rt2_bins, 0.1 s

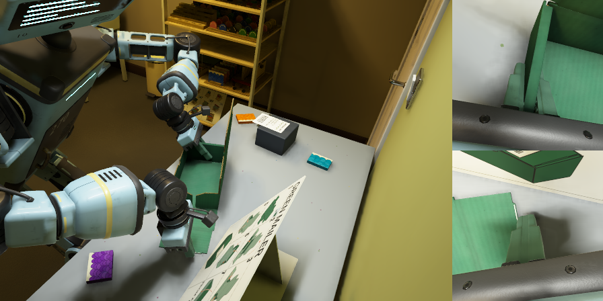R 555 -316 25, 24 2 -97, 7 -100 0, 0. L 533 56 28, 61 1 -79, 4 -100 1, 9. Base. Camera 659 -774 705, -6 79 -62, 99 14 7

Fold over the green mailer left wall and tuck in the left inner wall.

0 128 128 128 128 128 128 255 128 128 128 128 128 128 242 128 128 128
